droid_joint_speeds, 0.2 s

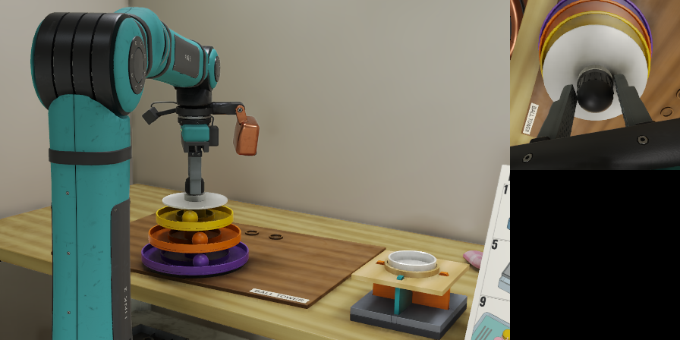R joints -44 -2 102 0 80 73, 472 398 163, -1 0 -100, 49 87 0, 44. Camera -343 -861 507, 59 78 -21, 80 -61 1

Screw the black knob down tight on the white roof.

[0.00, 0.01, 0.00, 0.00, 0.00, -2.00, 0.60]
